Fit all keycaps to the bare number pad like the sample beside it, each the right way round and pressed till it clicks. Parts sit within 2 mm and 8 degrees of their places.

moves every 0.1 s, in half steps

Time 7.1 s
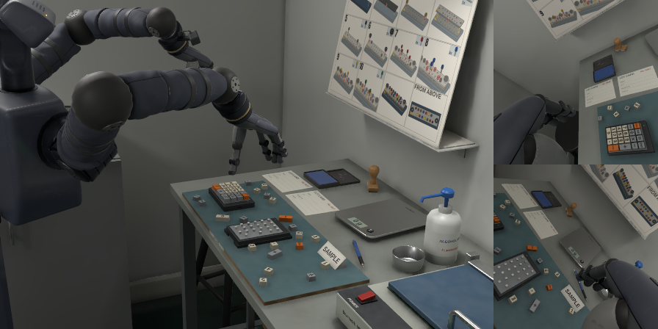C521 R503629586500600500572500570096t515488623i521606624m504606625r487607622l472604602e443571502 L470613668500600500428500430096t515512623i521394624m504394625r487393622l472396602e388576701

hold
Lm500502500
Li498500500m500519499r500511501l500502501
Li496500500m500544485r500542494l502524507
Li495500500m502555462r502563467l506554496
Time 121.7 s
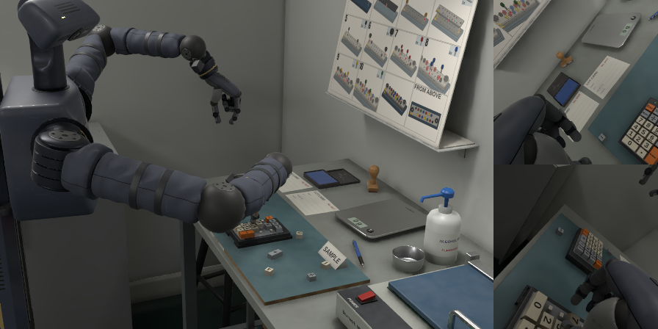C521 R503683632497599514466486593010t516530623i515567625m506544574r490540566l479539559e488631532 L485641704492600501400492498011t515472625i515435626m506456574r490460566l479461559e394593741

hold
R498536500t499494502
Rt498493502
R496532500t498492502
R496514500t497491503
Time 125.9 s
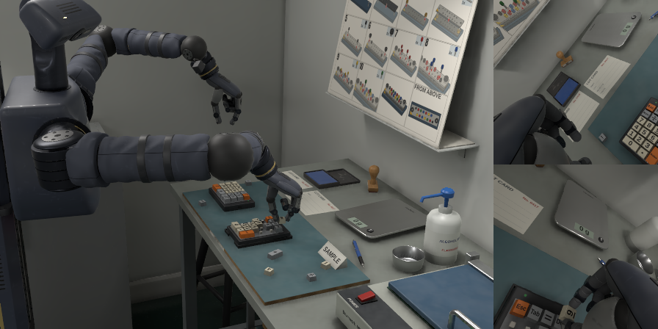C521 R522680625493600500599507513005t515532624i515561626m506544573r490540565l479539558e492609544 L486642704492600500400492498011t515472625i515435626m506456574r490460566l479461559e394593741

R472500502500586500500e504500566
R472500500500586502500e502508564
R472502500500584502500e500516562
R472502500500584500500e498520558
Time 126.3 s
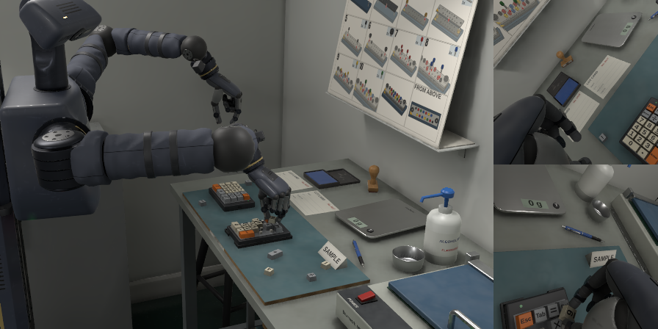C521 R517680625495600504591506459005t515532624i515561626m506544573r490540565l479539558e492610557 L486642704492600500400492498011t515472625i515435626m506456574r490460566l479461559e394593741

R472500502500584500500e495520556
R474500500500580502500i500498499e495524546
R476502501500570502500e493514543
R482510499500550500500e496506530
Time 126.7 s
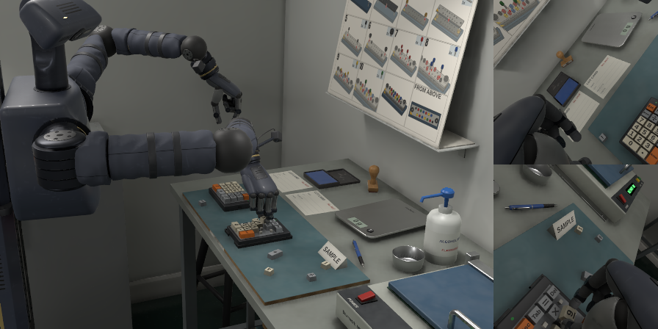C521 R511680625498600507547507412005t515532624i516561625m506544573r490540565l479539558e491615567 L486642704492600500400492498011t515472625i515435626m506456574r490460566l479461559e394593741

R490514501500530500500i500499500e495498520 Le500494498
R496510498500514500500e498498508
Re498498504 Le502506500
hold
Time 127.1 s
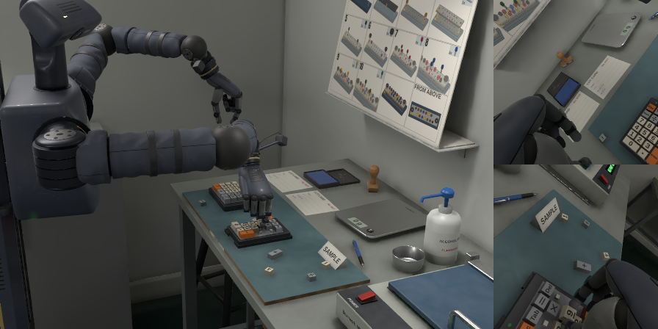C521 R510682625499600507535507406005t515532624i515561625m506544573r490540565l479539558e491614570 L486641704492600500400492498011t515472625i515435626m506456574r490460566l479461559e394592741

hold
R500504500498500500500
R498508500498502498500
R498508500t500501500i500499500
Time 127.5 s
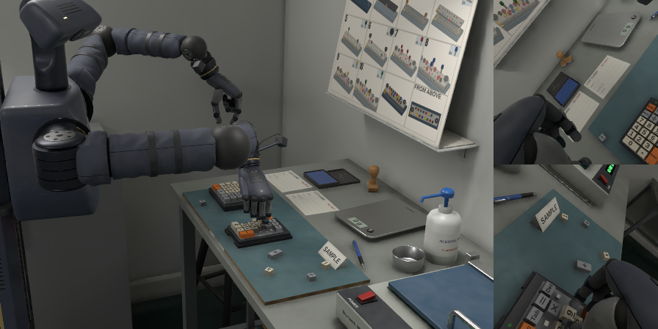C521 R510683625500600506534506406005t515532624i515561626m506544573r490540565l479539558e491615570 L486642704492600500400492498011t515472625i515435626m506456574r490460566l479461559e394593741

R500504500498500498500t500499500i500501500
Rt500498500i500502500
Rt500496500i500504500
Rt500495500i499506500
